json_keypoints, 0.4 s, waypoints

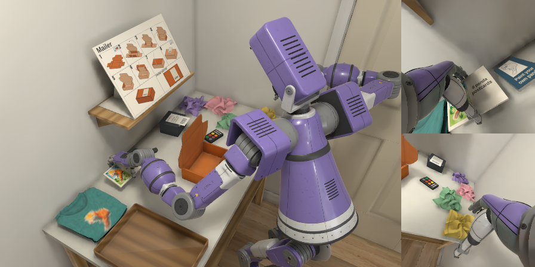R 424 -338 999, 0 -1 -100, 97 26 0, 96, tips 15 -13 123, 21 106 124, 4 106 125, -13 107 122. L 546 501 851, 22 12 -97, -85 -45 -26, 96, tips 15 12 123, 21 -101 124, 4 -102 125, -12 -102 122. Base. Camera -473 712 1875, 66 -40 -64, -51 -86 1
{"right": {"points": [423.8, -336.9, 1119.2, 368.0, -352.8, 999.2, 480.0, -322.6, 999.2], "thumb": [15.2, -12.5, 122.8], "index": [21.3, 105.6, 124.3], "middle": [4.1, 106.4, 125.1], "ring": [-12.7, 106.8, 121.9]}, "left": {"points": [519.1, 486.7, 967.1, 496.5, 475.3, 836.3, 595.6, 527.7, 865.9], "thumb": [14.9, 11.9, 123.0], "index": [21.1, -100.5, 124.0], "middle": [3.7, -101.5, 124.9], "ring": [-12.4, -101.7, 121.8]}, "base": [0.0, 0.0, 0.000]}

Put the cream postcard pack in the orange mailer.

{"right": {"points": [423.6, -336.6, 1119.2, 367.7, -352.6, 999.3, 479.7, -322.4, 999.1], "thumb": [15.3, -12.6, 123.4], "index": [21.2, 105.1, 124.0], "middle": [4.1, 106.2, 125.2]}, "left": {"points": [406.9, 426.8, 1045.6, 397.9, 421.6, 915.3, 484.6, 467.5, 948.6], "thumb": [15.3, -23.9, 126.9], "index": [20.7, -78.0, 125.6], "middle": [3.7, -94.5, 125.9], "ring": [-12.2, -98.8, 122.3]}, "base": [-0.1, -0.3, 0.000]}
